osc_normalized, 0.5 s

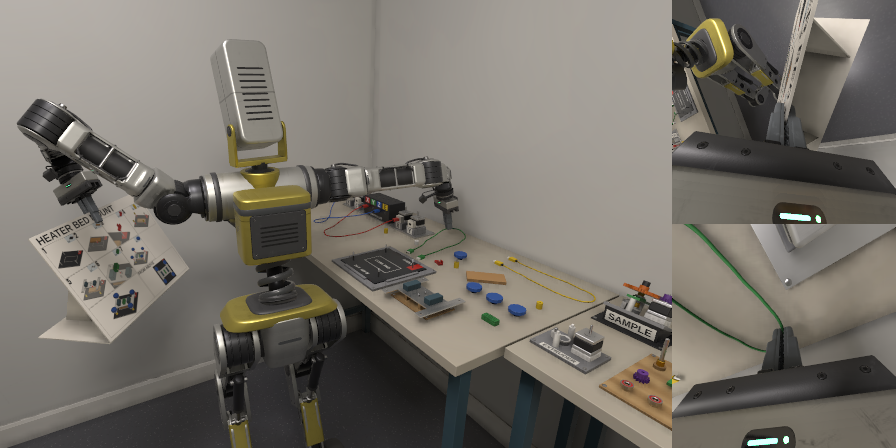R 204 -769 37, -4 -22 -98, 98 -18 0, 3. L 219 420 220, -39 -33 -86, 44 75 -49, 3. Base. Camera -1024 243 573, 87 -38 -32, -40 -92 0

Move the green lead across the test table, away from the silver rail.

[-0.161, 0.275, 0.534, -0.104, 0.004, 0.074, 1.00, 0.000, 0.000, 0.000, 0.000, 0.000, 0.000, 1.00, 0.000, 0.000, 0.000]
